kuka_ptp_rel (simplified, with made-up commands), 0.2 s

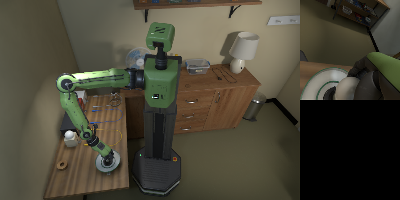R joints -59 123 114 12 59, 356 -298 120, -3 -11 -99, 29 95 -11, 47, tips 14 15 124, 24 76 125, 6 76 125, -10 40 65. Torso joints 826. Base. Camera 886 45 1120, -72 -9 -68, -13 99 0

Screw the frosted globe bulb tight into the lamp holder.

PTP_REL {A1 1.76, A2 -6.51, A3 6.84, A4 -17.82, A5 15.86}
GRIP(30.6)
SET_thumb({thumb_x 0.1, thumb_y 6.0, thumb_z -2.1})
SET_index({index_x 0.2, index_y -4.1, index_z -1.4})
SET_middle({middle_x -0.2, middle_y -4.1, middle_z -1.4})
SET_ring({ring_x 0.0, ring_y 0.0, ring_z -1.6})
